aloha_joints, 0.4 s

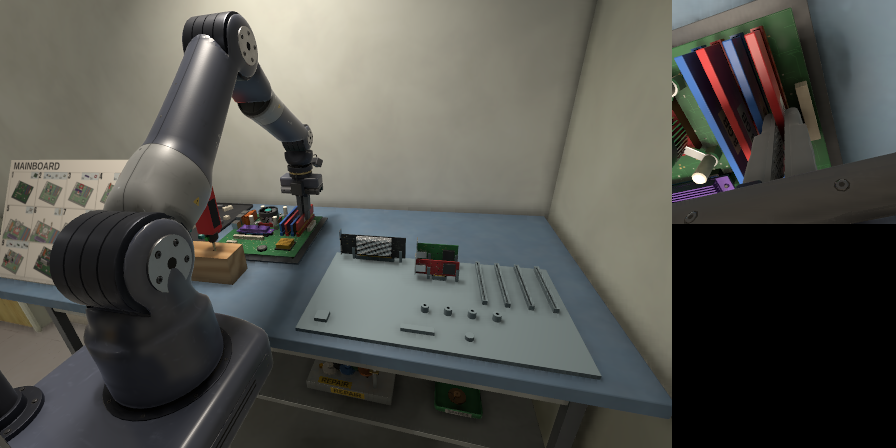R joints -1 56 65 2 59 -1, 622 16 57, 2 3 -100, 3 -100 -3, 5. Torso joints 540. Base. Camera -183 -334 424, 86 28 -42, 27 -96 -7
[-0.017, 0.969, 1.129, 0.032, 1.027, -0.025, 0.05, 0.540, 0.000, 0.000, 0.000]

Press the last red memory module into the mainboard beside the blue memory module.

[-0.016, 1.004, 1.124, 0.034, 1.008, -0.027, 0.00, 0.539, 0.000, 0.000, 0.000]
